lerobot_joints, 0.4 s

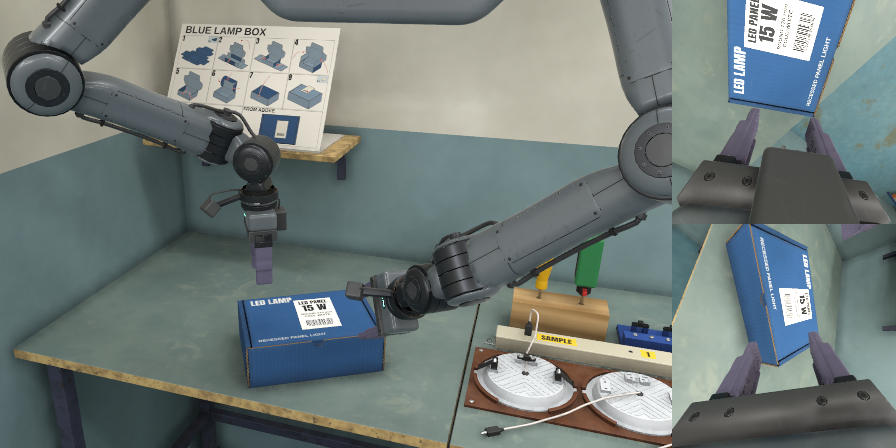R joints -35 20 -56 88 19 4 94, 92 31 163, 57 57 -60, 55 28 79, 60. L joints -31 44 -28 119 -40 -64 22, 137 234 203, 0 0 -100, -89 -45 0, 60. Torso joints 761. Base. Camera -825 -135 687, 91 22 -36, 24 -97 1
{"right_j1.pos": -34.7, "right_j2.pos": 19.7, "right_j3.pos": -55.6, "right_j4.pos": 88.2, "right_j5.pos": 19.2, "right_j6.pos": 3.7, "right_j7.pos": 93.6, "right_grip.pos": 64, "left_j1.pos": -30.6, "left_j2.pos": 43.6, "left_j3.pos": -28.0, "left_j4.pos": 118.9, "left_j5.pos": -40.1, "left_j6.pos": -63.6, "left_j7.pos": 22.2, "left_grip.pos": 64, "t1.pos": 760.9, "forward.pos": 0.0, "left.pos": 0.0, "turn_left.pos": 0.0}

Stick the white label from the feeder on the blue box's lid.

{"done": true}
